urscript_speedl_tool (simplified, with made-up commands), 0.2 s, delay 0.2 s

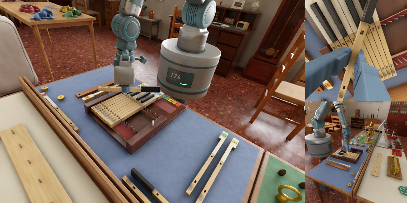R -80 371 560, 0 100 -3, 11 -3 -99, 11. Base. Camera 1196, 6 60 80, 100 -10 0

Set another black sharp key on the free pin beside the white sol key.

speedl(in_tool([0.025, 0.144, 0.021, -0.03, 0.02, -1.06]), a=5)
rq_move(255)
set_base([0.000, 0.000, 0.00])
